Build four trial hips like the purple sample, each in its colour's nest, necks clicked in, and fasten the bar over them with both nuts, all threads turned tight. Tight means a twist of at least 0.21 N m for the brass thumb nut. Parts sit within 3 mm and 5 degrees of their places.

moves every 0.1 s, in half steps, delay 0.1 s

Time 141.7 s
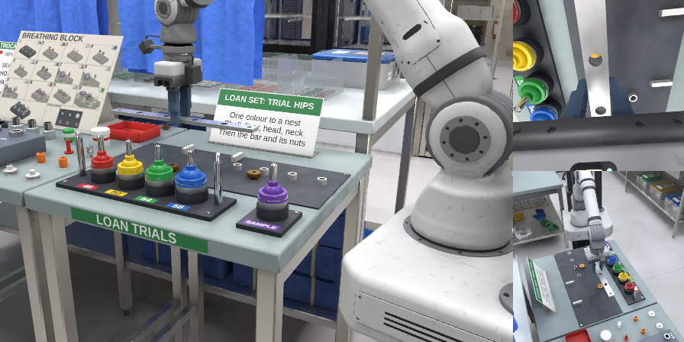C519 R458561511500600500544500590028e527463464

R457498400
R460500408
R469500430
R480500451
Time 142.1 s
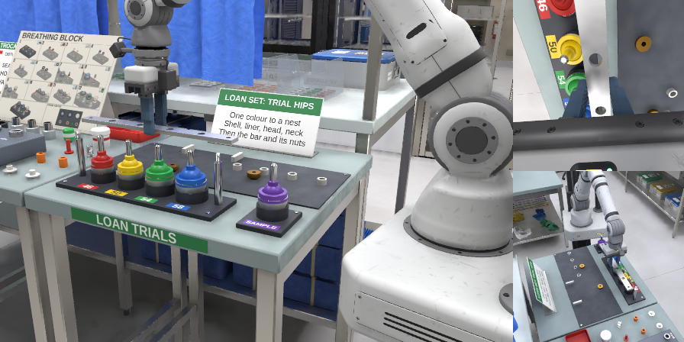C519 R449561490500600500543500590028e524462455

R489502473
R494504486
hold
hold
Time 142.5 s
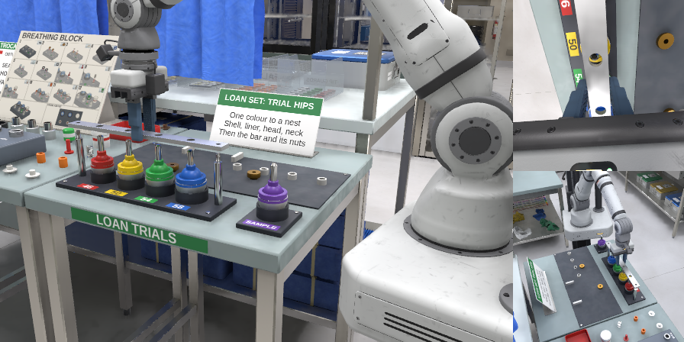C519 R446562483500600500543500590028e522462452

hold
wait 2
R501502499
R501506499
R501508499
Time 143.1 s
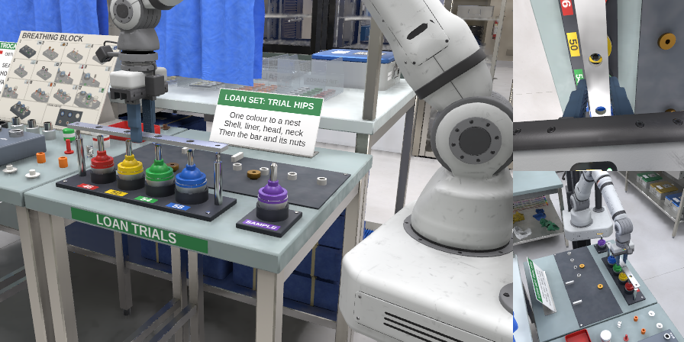C519 R446562482500600500543500590028e522462452

R503508500
R503510500
R500510500
R500510500
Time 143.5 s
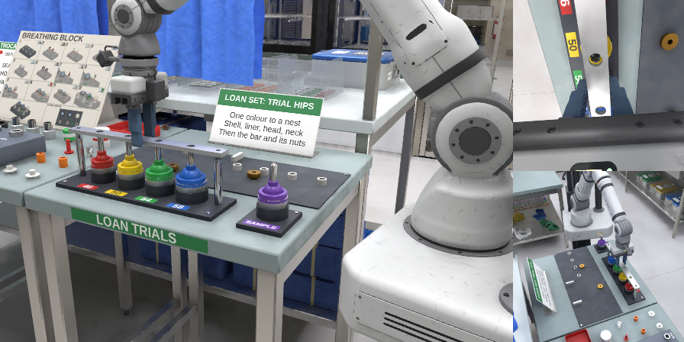C519 R446565482500600500543500590028e522463452

R500508500
R501508499
R501508499
R500506500
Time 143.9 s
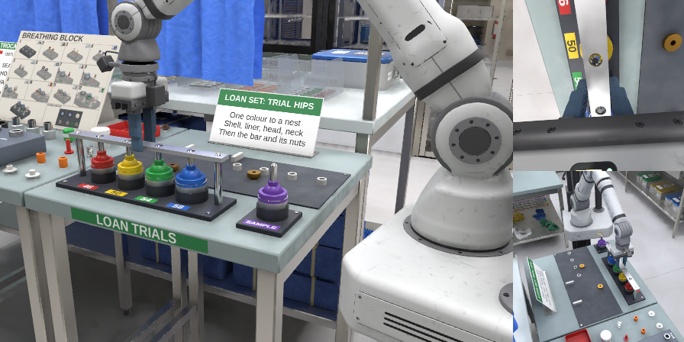C519 R446567482500600500543500590028e521464452

hold
R500500500
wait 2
R501500499500500500510
hold
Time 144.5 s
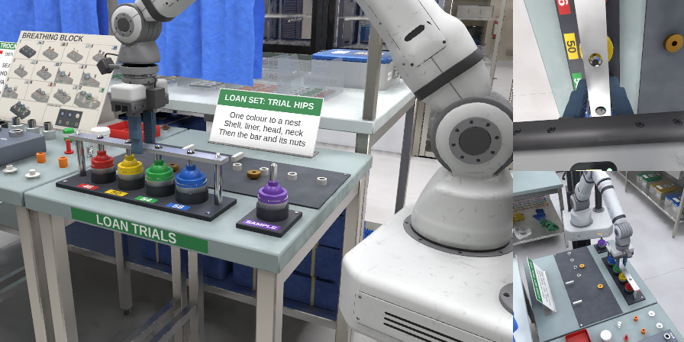C519 R446568482500600500543500590028e520464453

hold
hold
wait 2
R501476501500500500504
R502456507500498500500
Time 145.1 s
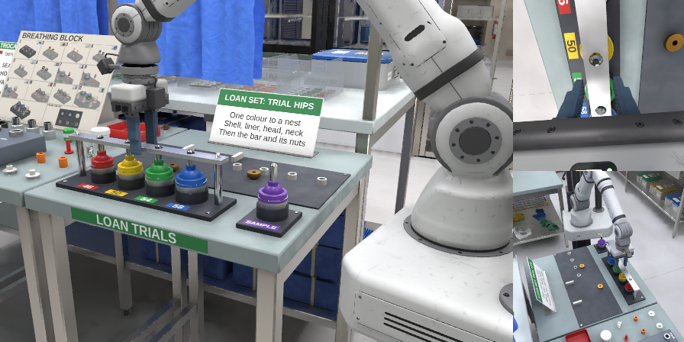C519 R446568482500600500543500590038e520464453

R508454532500492500500
R515470563500484500500
R519488586500476500500
R520498593500468500500
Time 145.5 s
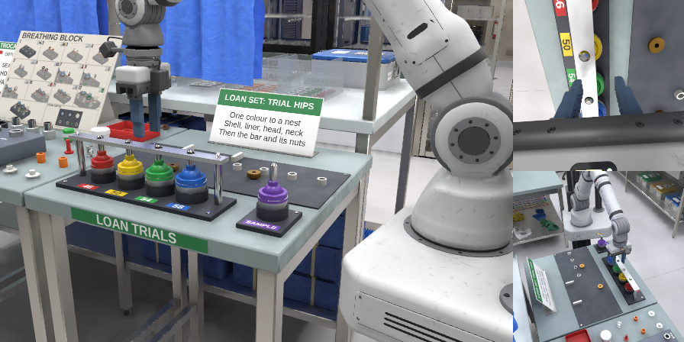C519 R447560489500600500538500592042e523462454

R522510588500464500500
R520520581501464499500
R517542567503464500500
R512560552501466501500
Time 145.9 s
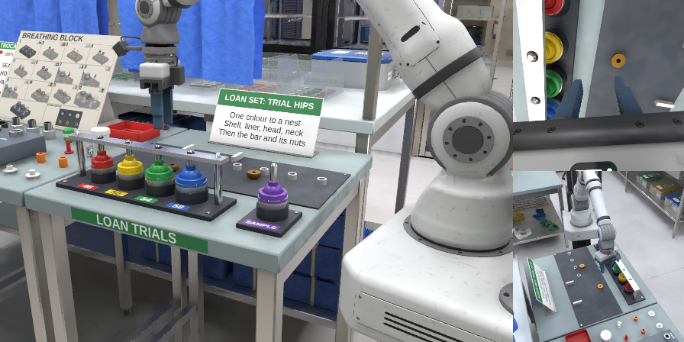C519 R451562507500600499515501599042e523466463

R508574532500470500500
R503576514500474500500
R500564503500482500500
R500544500501490501500
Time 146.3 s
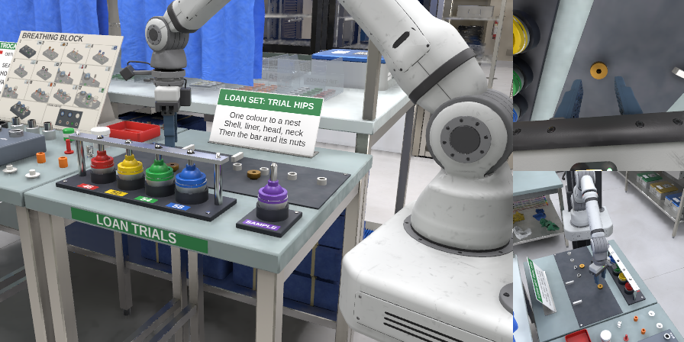C519 R453576515500600499492501600042e520472470

R500526500501494501500
R500514500
hold
hold
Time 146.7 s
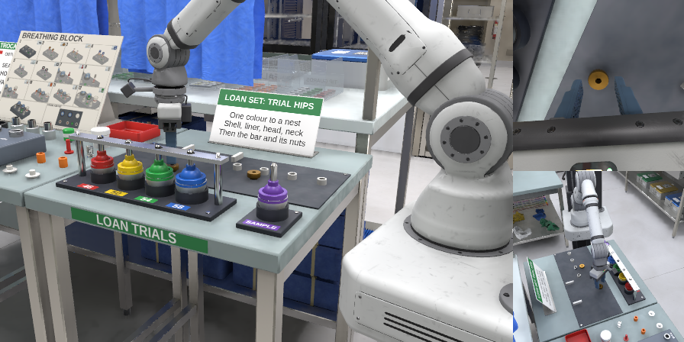C519 R453583515499600500486500599042e518474471

hold
R501508499
R501516499
R501520499
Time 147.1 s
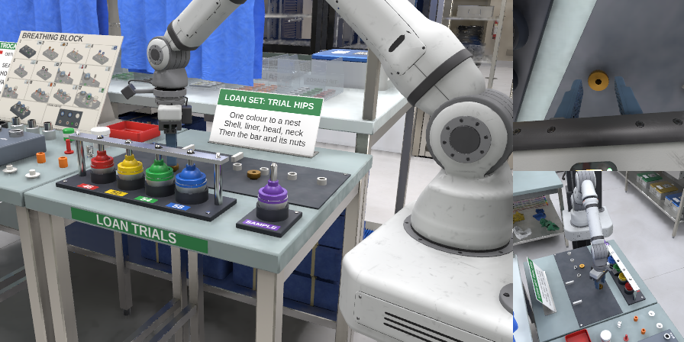C519 R453584515499600500487500599042e517475471

R500516500
R500512500
R500508500
hold
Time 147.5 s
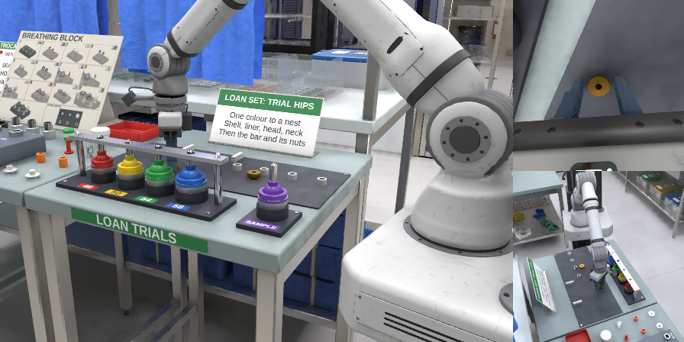C519 R453587515500600500487500599042e516476472

hold
R500498500500500500482
hold
hold
R500500500
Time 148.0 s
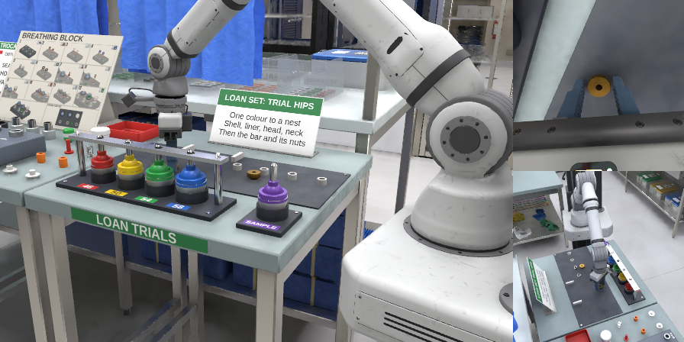C519 R453587515500600500487500599033e516476472

hold
hold
R500500500500500500492
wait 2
R500474500500496500500
R496446499500492500500
R488416495500484500500
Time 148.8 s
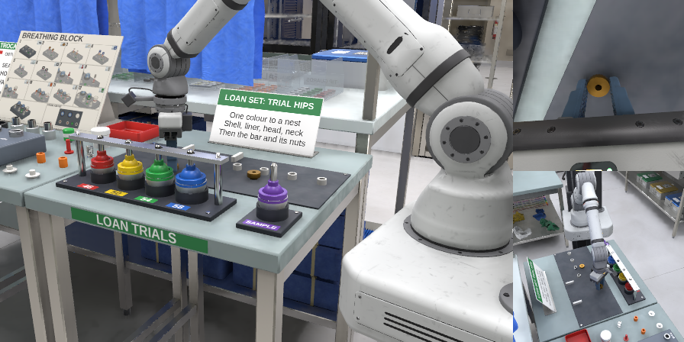C519 R453586515500600500486500599029e517476472

R477406492501476499500
R457406487501470499500
R438418481500468500500
R420442475500466500500
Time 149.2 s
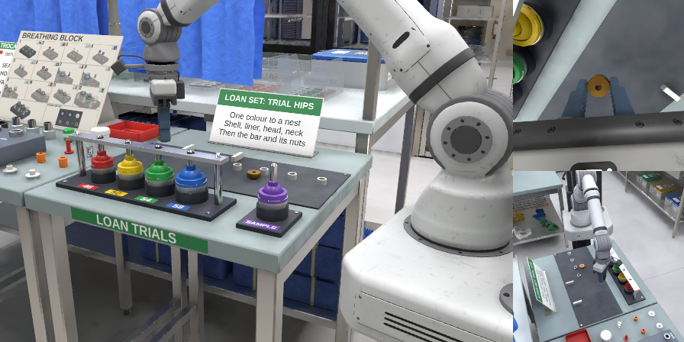C519 R448568513500600500470500596029e519471468

R407464471500464500500
R398484468500466500500
R398494468500468500500
R404500471500472500500
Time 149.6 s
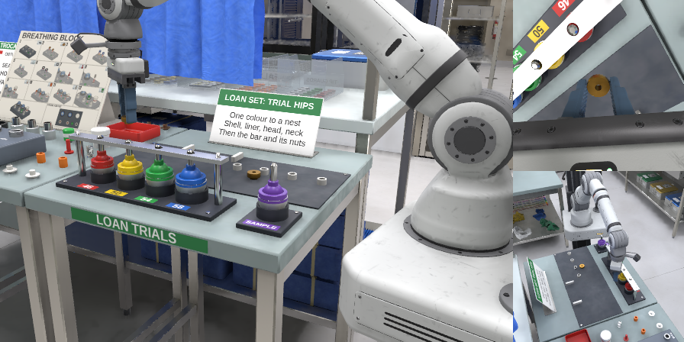C519 R430559507500600500448500585029e509479466

R413502473499476501500
R433502478500484503500
R456500486501492501500
R476500494500496500500
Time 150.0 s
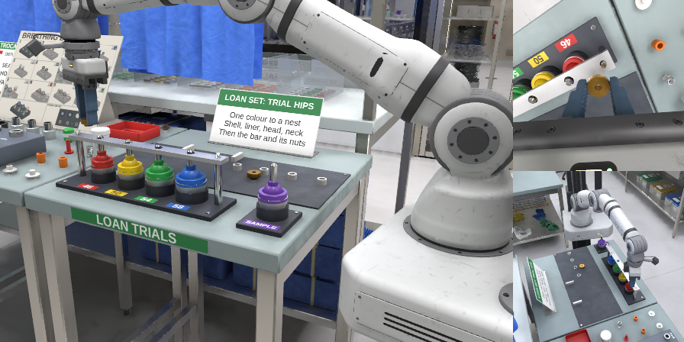C519 R412559502500600500434500575029e497496465

R489506498
R496506499
hold
hold
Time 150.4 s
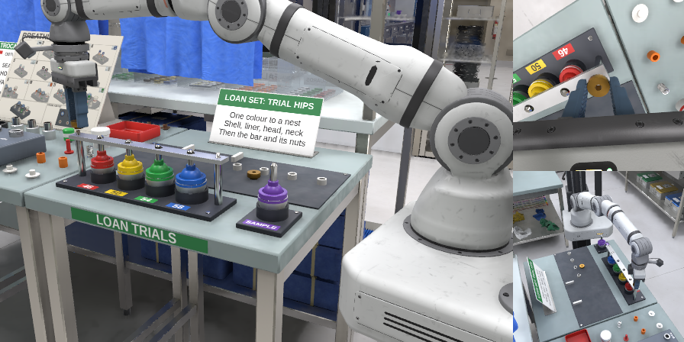C519 R408560501501600500432500574029e493503465

hold
R500502500
R500506500
R499510499
R500508497
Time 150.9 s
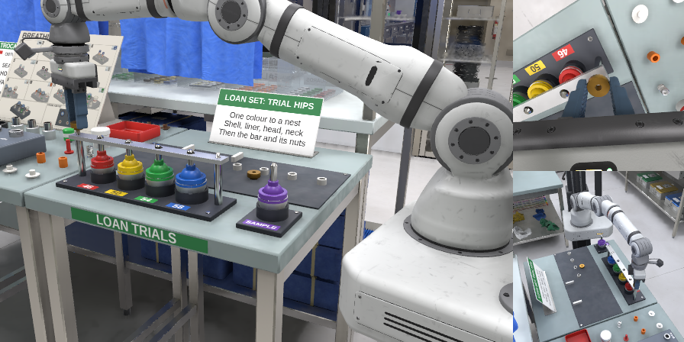C519 R408561501500600500432500574029e493503465

R501506499
R501504499
hold
R501500499500500500500
hold
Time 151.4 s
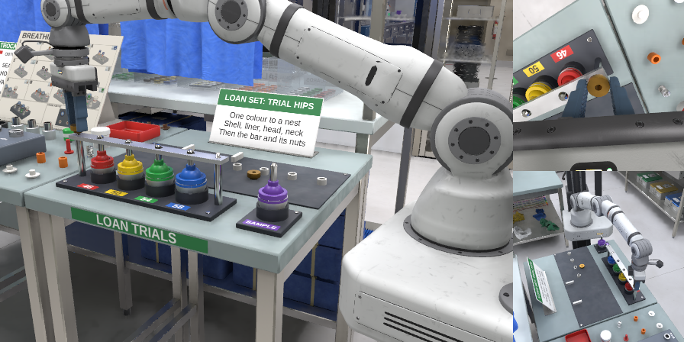C519 R408562501500600500432500574029e493503465

hold
R501500499500546500500
R501500499500590500500
R501502499500612500500
R501502499500614500500
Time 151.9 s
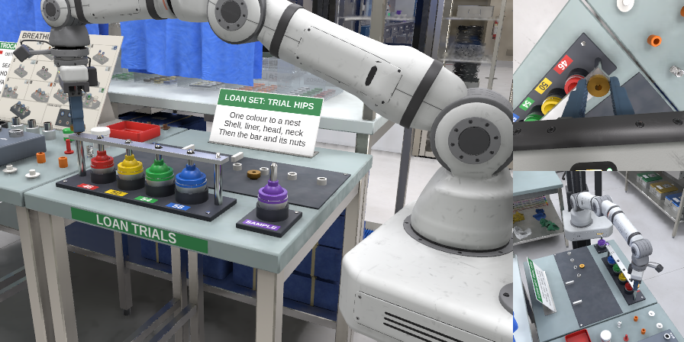C519 R408562501500600500467500594029e493503465

R501502499500614500500
R501502499501612501500
R501502499501612501500
R503502500499614501500
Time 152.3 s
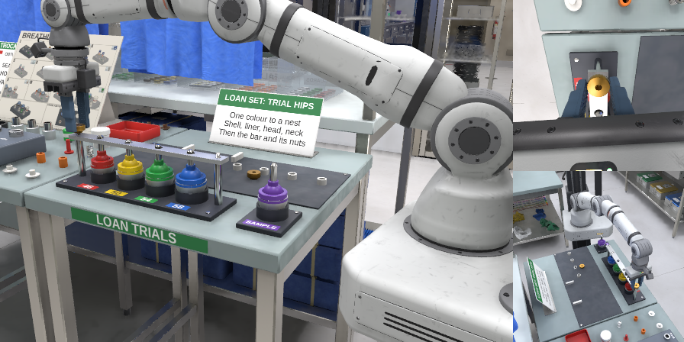C519 R408562501500600500546500589029e493503465

R503502500499614501500
R503502500500614500500
R503500500499614499500
R503500500497614500500
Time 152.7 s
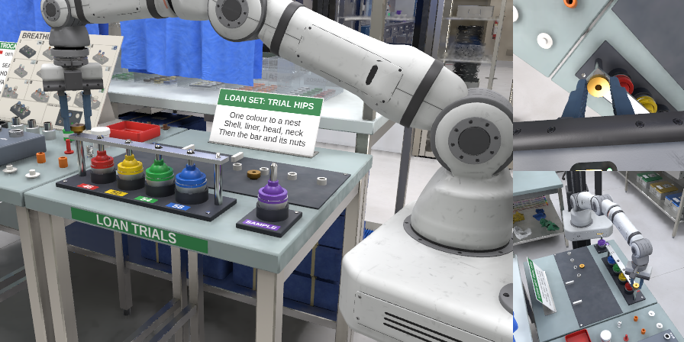C519 R408562501500600501596500527029e494502465

R503500500499612501500
R503502500500612500500
R503500500500614500500
R503500500500614500500
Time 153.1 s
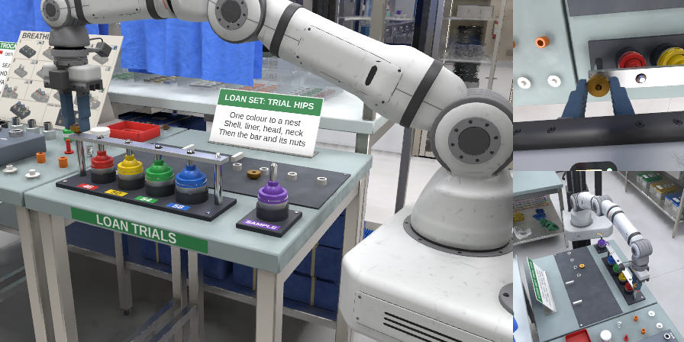C519 R408562501500600500586500449029e493503465

R503500500500614500500
R503500500500614500500
R503502500500614500500
R504502498500606500500
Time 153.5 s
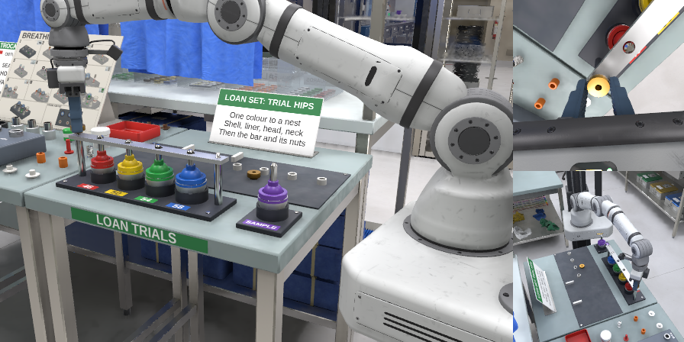C519 R407562501500600500521500402029e493503465

R504500498500568500500
R504500498500526500500
hold
hold
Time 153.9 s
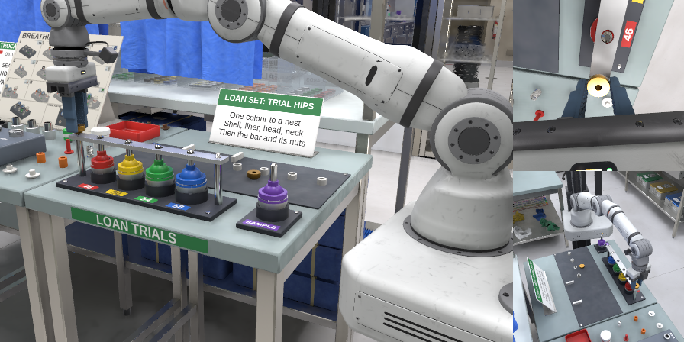C519 R407562501499600500481500402029e493502465

R501498499500500500500
hold
hold
hold
R501498499500500500500
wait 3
R501498499500500500510
R501498499500500500507
hold
hold
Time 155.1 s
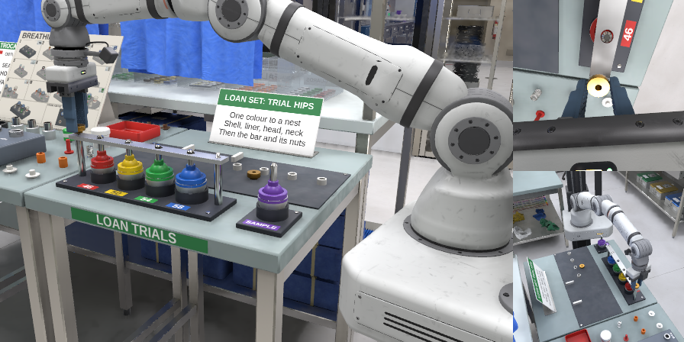C519 R407562501499600500480500402029e494502465

R500500500500498500500
R501502501499470499500
R503502500500424497500
R503500500501394499500
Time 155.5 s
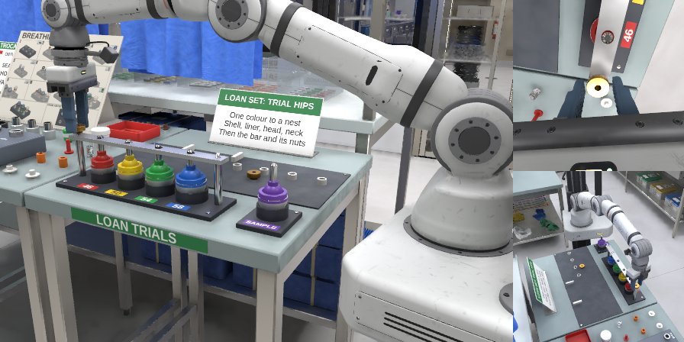C519 R408562501500600500488500401036e493503465

R501498499500384500500
R500498500500384500500
R500500500500384500500
R500500500500384500500
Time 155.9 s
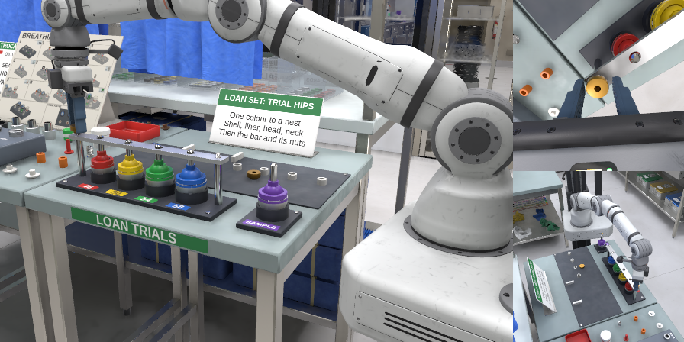C519 R408562501500600500562500422036e493503465

R500498500500384500500
R500500500500384500500
R500500500501384499500
R500498500501384499500
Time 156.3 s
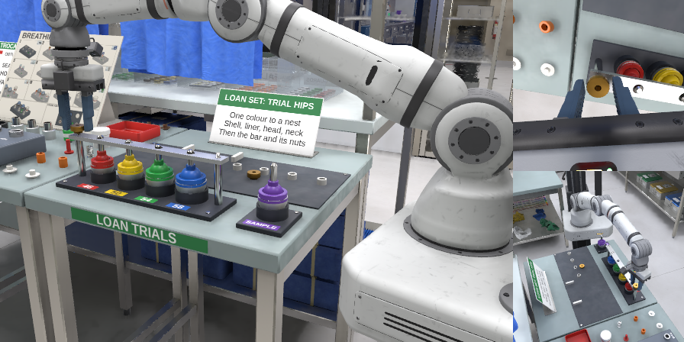C519 R408562501500600500600500494036e494502465

R500498500500384500500
R500500500500384500500
R503498500501384499500
R501500499501384499500
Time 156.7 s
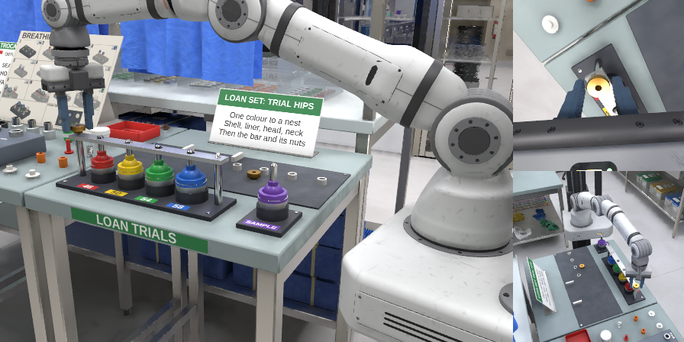C519 R408562501500600500571500570036e493502465

R500498500500384500500
R500500500500384500500
R500500500501384499500
R500500500501384499500
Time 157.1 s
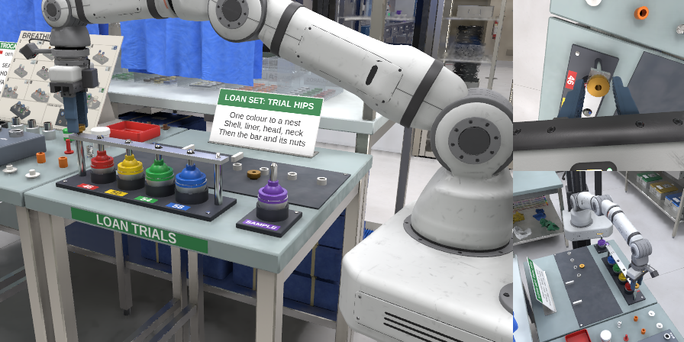C519 R408562501499600500496500600036e494502465

R500498500500384500500
R500498500500384500500
R500498500501384499500
R500500500501384499500
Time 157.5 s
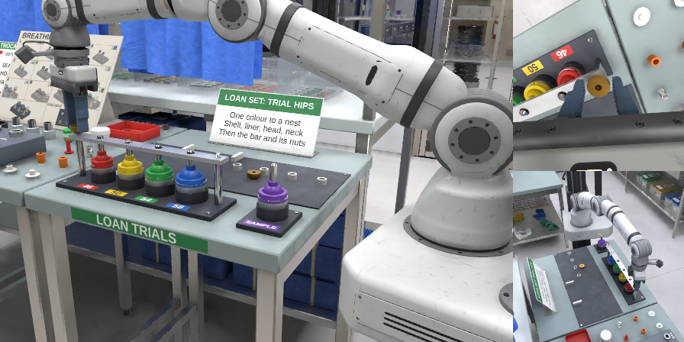C519 R408562501500600500423500564036e493503465

R500500500500384500500
R500498500500384500500
R500498500500384500500
R500500500500384500500
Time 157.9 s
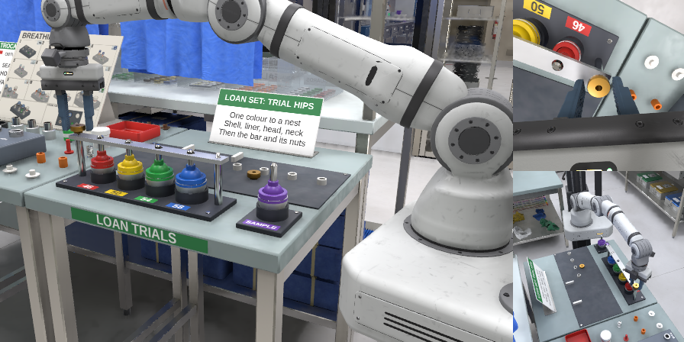C519 R408562501500600500401500486036e493503465

R500500500500384500500
R500498500500412500500
R500500500500458500500
hold
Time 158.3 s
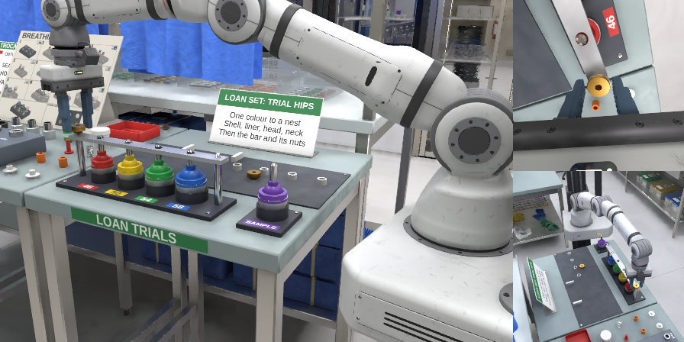C519 R408562501500600500439500421036e493503465

R500500500500500500487
hold
hold
hold
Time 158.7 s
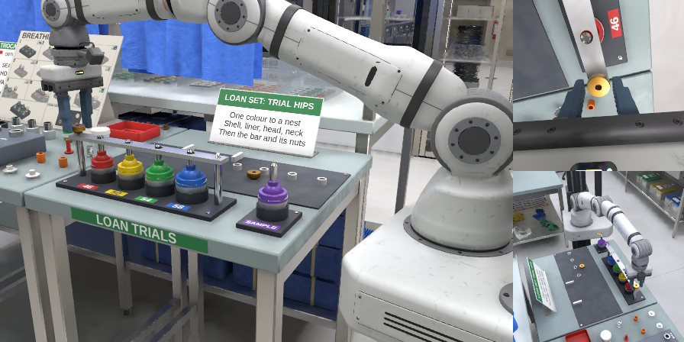C519 R407562501500600500443500418035e493503465

hold
hold
R501500499500500500494
R501500499500528500500
R501500499500574500500
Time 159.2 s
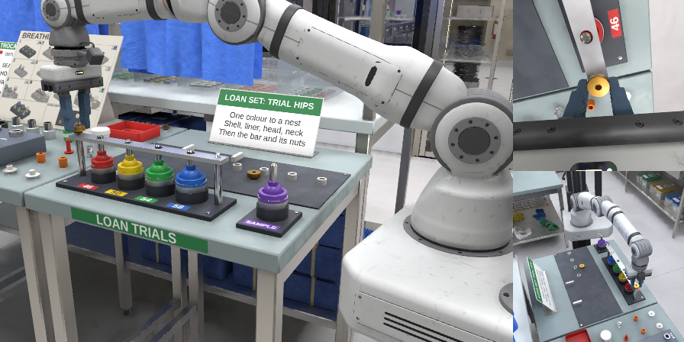C519 R407562501500600500441500419027e493503465

R501500499500606500500
R501500499500616500500
R501500499500616500500
R501500499500616500500
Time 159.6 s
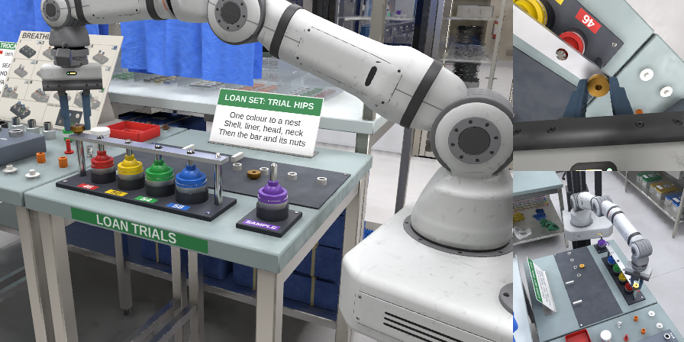C519 R408562501500600500402500480027e493503465

R501500499500616500500
R501500499500616500500
R499500499500616500500
R499500499499616501500
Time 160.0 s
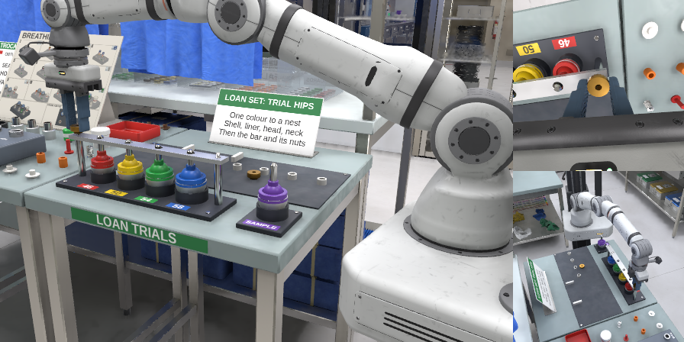C519 R408562501500600500419500559027e493503465

R499500499500616503500
R499500499501616501500
R499500499500616500500
R499500499500616500500
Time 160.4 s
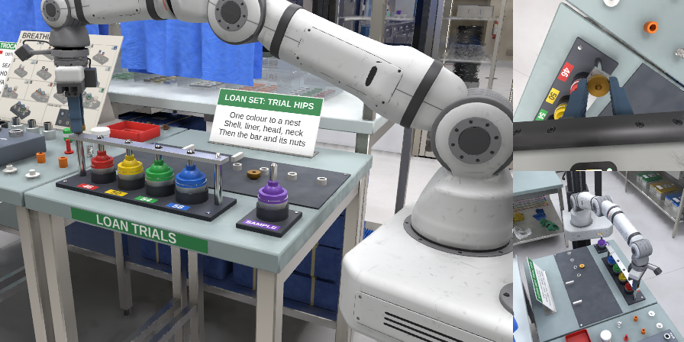C519 R408562501500600500489500599027e493503465

R500500500500616503500
R500500500500616503500
R499500501500616500500
R499500501500616500500
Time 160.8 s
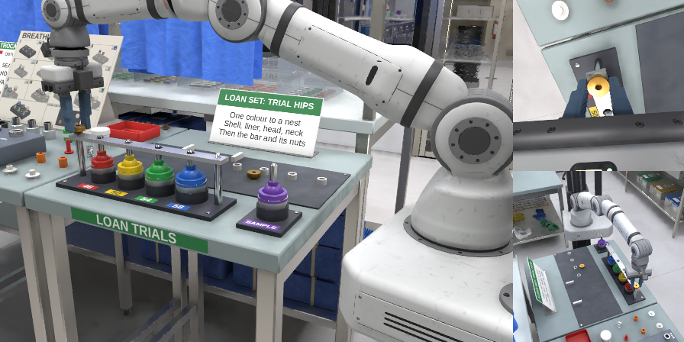C519 R408562501500600500567500575027e493502465

R499500501500618500500
R499500501500618503500
R499500501500616503500
R500500500501616501500
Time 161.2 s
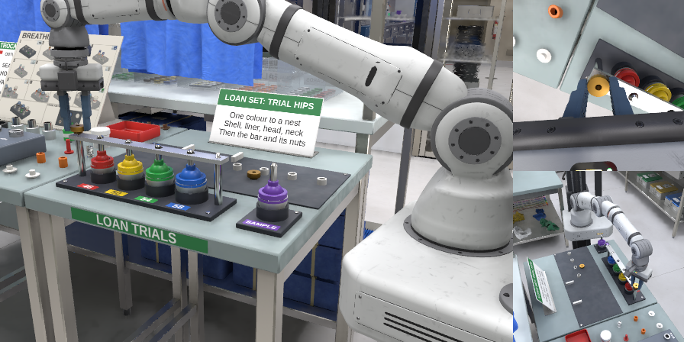C519 R408562501500600500600500500027e493503465

R501500501500616500500
R501500501499616501500
R501500501501616501500
R501500501500616500500
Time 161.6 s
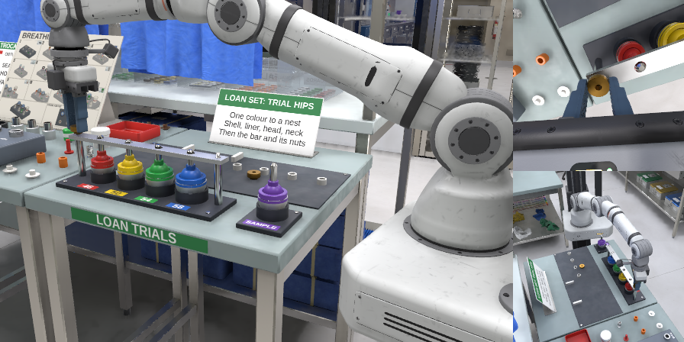C519 R407562501500600500567500426027e493503465

R501500501500616500500
R501500501501616501500
R501500501500588500500
R503500500500542500500
